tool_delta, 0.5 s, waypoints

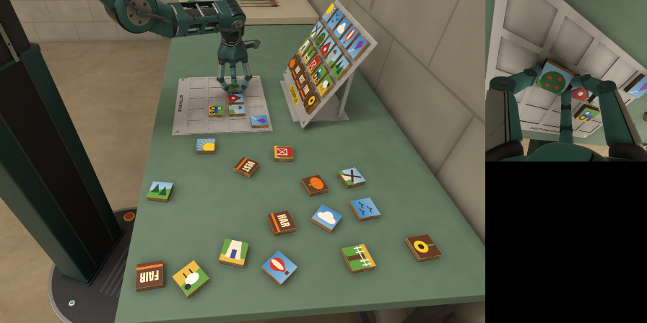R -18 528 893, 7 99 -12, 8 -13 -99, 41, tips 0 -52 154, 15 9 151, -15 9 151. Base. Camera 1378, 1 69 72, 100 -1 0

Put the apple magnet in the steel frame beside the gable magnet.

R499500501500500500503t500494500i499500500m501500500 B500500500
